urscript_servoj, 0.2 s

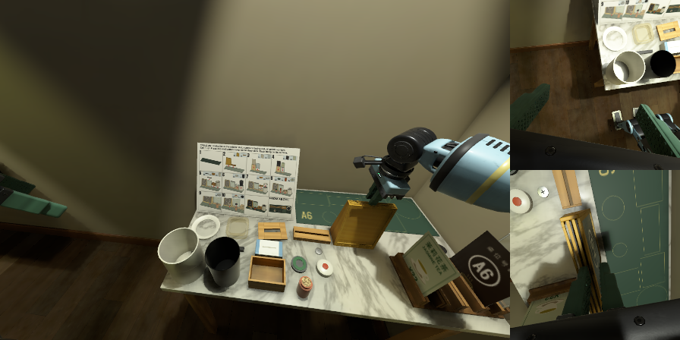R joints 107 44 -89 80 83 -83 -54, 595 -309 212, 12 -1 -99, 99 1 12, 13. L joints 145 98 -92 130 -78 94 -166, 343 421 393, 39 -15 -91, -35 -94 1, 110. Torso joints 460. Base. Camera 165 10 632, 78 9 -62, 12 -99 0
servoj([1.8594, 0.7711, -1.5489, 1.3967, 1.4550, -1.4539, -0.9477]) # right
rq_move(224) # right
servoj([2.5291, 1.7190, -1.6033, 2.2636, -1.3567, 1.6419, -2.8961]) # left
rq_move(0) # left
set_torso([0.460])
set_base([0.000, 0.000, 0.0000])

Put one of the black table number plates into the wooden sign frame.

servoj([1.8625, 0.7976, -1.5414, 1.4155, 1.4615, -1.4607, -0.9212]) # right
servoj([2.5302, 1.7185, -1.6017, 2.2651, -1.3557, 1.6432, -2.8939]) # left
set_base([0.000, 0.000, 0.0001])
